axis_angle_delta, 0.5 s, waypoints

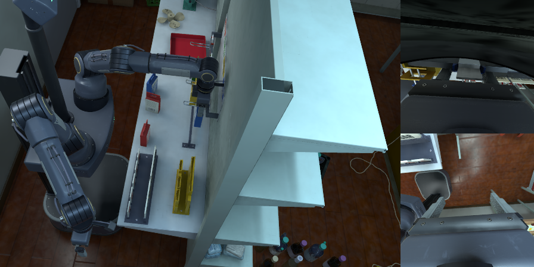R 226 -548 223, 0 0 -100, 0 -100 0, 110. L 557 9 256, 0 0 -100, 0 -100 0, 65. Base. Camera 459 -895 1436, 7 55 -83, 99 7 13

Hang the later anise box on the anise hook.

right position: 0.0 0.0 0.0
left position: 0.0 -0.1 0.0; rotation: -0.59 -0.74 -0.32 0.1; gripper: 8.0
base: 0.0 0.0 0.0
